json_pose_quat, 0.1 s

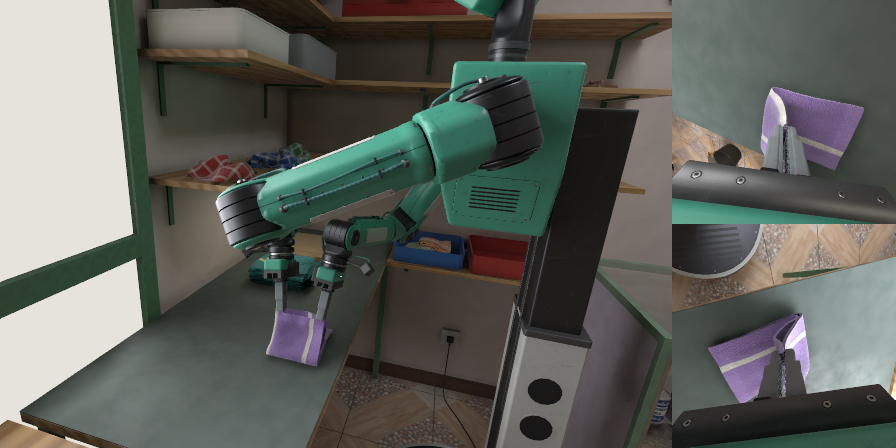R 394 79 904, 10 34 -94, -2 94 34, 5. L 502 84 908, -18 33 -93, 3 -94 -34, 4. Base. Camera 123 867 1387, 29 -92 -28, -95 -31 5
{"right": {"position": [0.394, 0.079, 0.904], "rotation": [0.049, -0.002, 0.984, 0.171], "gripper": 0.005}, "left": {"position": [0.502, 0.084, 0.908], "rotation": [0.171, -0.981, -0.032, 0.088], "gripper": 0.004}, "base": [0.000, 0.000, 0.000]}

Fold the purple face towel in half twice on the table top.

{"right": {"position": [0.394, 0.080, 0.904], "gripper": 0.004}, "left": {"position": [0.502, 0.086, 0.908], "gripper": 0.005}}
